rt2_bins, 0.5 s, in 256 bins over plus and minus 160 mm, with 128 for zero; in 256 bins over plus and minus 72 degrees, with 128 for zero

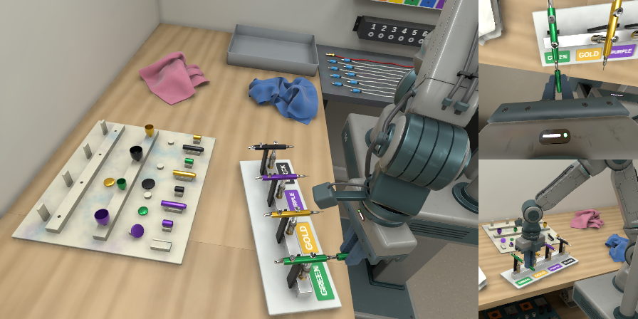R 255 382 909, 0 0 -100, 27 -96 0, 11. Base. Camera 441 654 1341, 3 -72 -70, -99 -13 9

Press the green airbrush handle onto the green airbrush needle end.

0 143 132 128 128 128 128 255 128 128 128
